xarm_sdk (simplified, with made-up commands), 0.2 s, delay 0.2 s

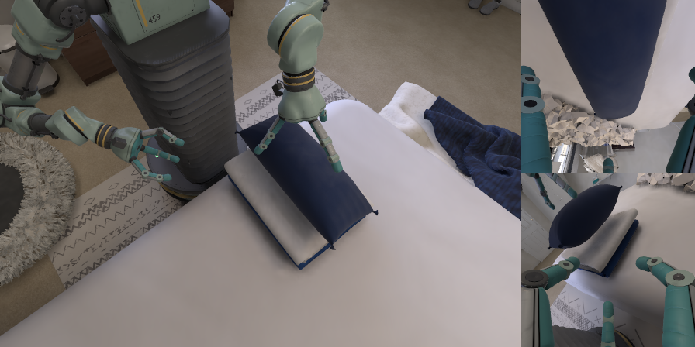R 388 -221 161, 74 58 -35, 10 -60 -79, 92, tips 0 -54 147, 46 26 146, -47 27 146. L 629 8 277, 42 -8 -90, -26 94 -21, 142, tips 0 109 127, 92 -53 133, -96 -55 128. Camera 795 -296 778, -32 33 -89, 66 75 4
right.set_servo_cartesian([387.6, -220.5, 161.3, -113.8, -30.2, -39.4])
right.set_gripper_position(548)
right.move_thumb(0.0, -53.8, 146.5)
right.move_index(46.5, 26.4, 146.5)
right.move_middle(-46.8, 27.1, 146.1)
left.set_servo_cartesian([629.2, 7.6, 276.6, -167.0, 21.8, -159.4])
left.set_gripper_position(850)
left.move_thumb(0.0, 109.2, 126.9)
left.move_index(92.2, -53.0, 132.9)
left.move_middle(-95.8, -55.1, 128.4)

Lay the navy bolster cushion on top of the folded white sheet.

right.set_servo_cartesian([387.7, -220.6, 161.3, -113.9, -30.2, -39.4])
right.move_thumb(0.0, -53.2, 146.6)
right.move_index(46.4, 26.3, 146.4)
right.move_middle(-46.5, 26.8, 146.1)
left.set_servo_cartesian([572.6, 14.1, 347.5, -167.1, 21.7, -159.5])
left.move_thumb(0.0, 109.4, 126.2)
left.move_index(96.1, -55.1, 128.0)
left.move_middle(-95.4, -55.7, 128.0)
